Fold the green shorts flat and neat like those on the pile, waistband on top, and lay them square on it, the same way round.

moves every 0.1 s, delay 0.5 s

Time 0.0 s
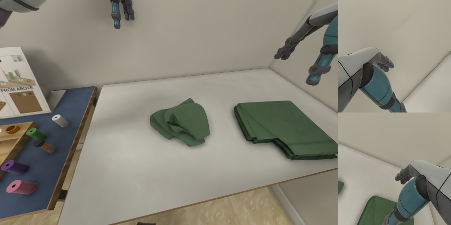C549 R592535328500600500511500599119t521486652i530630654m506630655e667536238 L457522391500600500489500401119t522514652i530370654m506370654e372527310

hold
R500498500 L500498500
R500493500e499499502 L500493499e505503503
R500488499e498495503 L500487499e508503505
R500484499e498491503 L500483500e509497504
R500479499e497487504 L500479500e509492504
R500474500e496484506 L500473499e510488503
R500474500501500500500e497483505 L500475499e510486503
R500478500e498483503 L500478500e507485501
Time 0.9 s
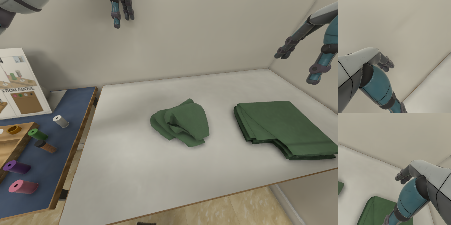C549 R592535328500600500511500599119t521486652i530630654m506630655e667538240 L457521392500600500489500401119t522514652i530370654m506370654e374530311

R500481500e498485503 L500481500501500500500e506488500
R500480500e498483502 L500481500e505487500
R500481500e498482501 L500481500e505485500
R500480500e498482501 L500480500e505484501
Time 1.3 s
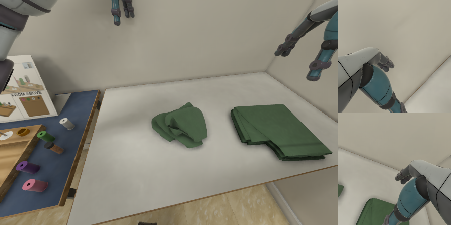C549 R592533330500600500511500599119t521486652i530630654m506630655e666540244 L457519394500600500489500401119t522514652i530370654m506370654e379534315

R500482500e499483500 L500482500e505485500
R500482500e498482500 L500481500e505484500
R500478500e498480501 L500478500e506482500
R500477500e498478501 L500477500e506481500
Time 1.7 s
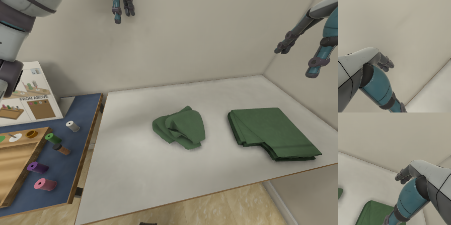C549 R592533332500600501511499599119t521486652i530630654m506630655e665542247 L457519396500600501489501401119t522514652i530370654m506370654e381536317

R499479500e498479500 L500479500e505482500
R499480500e499480499 L500480500e505483499
R500479500e499480498 L500479500e505482499
R501480500e499480497 L500480500e505483499
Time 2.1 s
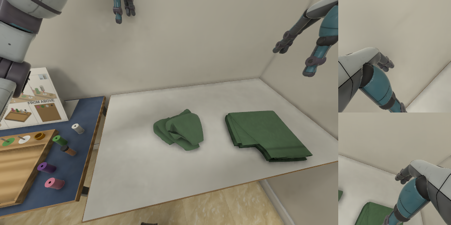C549 R592533335500600501511499599119t521486652i530630654m506630655e665543249 L458519398500600501489501401119t522514652i530370654m506370654e383538320

R501482500e499481497 L500482500e505484499
R500483500e499482497 L500484500e505486498
R500483500e498481497 L500484500e506486498
R500487500e499482494 L501488501e506488497
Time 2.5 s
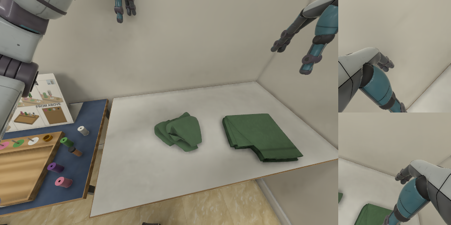C549 R592533337500600501511499599119t521486652i530630654m506630655e664543251 L458519401500600501489501401119t522514652i530370654m506370654e386540322

R500493501e499486494 L501495501499500501500e506494497
R500500501499500500500 L500501501e506501500
L500503501
R500501501
